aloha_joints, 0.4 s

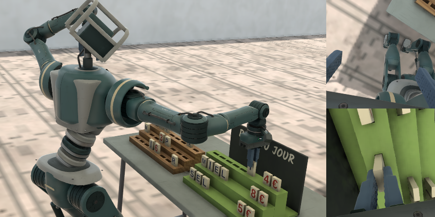R joints 95 99 -92 90 -91 93 -80, 316 -601 164, 0 0 -100, -95 30 0, 11. L joints 156 63 -106 116 136 -115 59, 268 277 434, 1 0 -100, 0 -100 0, 110. Torso joints 384. Base. Camera -1053 -1325 846, 72 62 -31, 66 -75 4
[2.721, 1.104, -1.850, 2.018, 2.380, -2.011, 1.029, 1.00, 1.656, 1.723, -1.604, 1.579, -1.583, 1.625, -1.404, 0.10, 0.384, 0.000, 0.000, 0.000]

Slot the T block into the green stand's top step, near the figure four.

[2.721, 1.104, -1.850, 2.018, 2.380, -2.011, 1.029, 1.00, 1.641, 1.724, -1.620, 1.580, -1.581, 1.593, -1.404, 0.00, 0.384, 0.000, 0.000, 0.000]
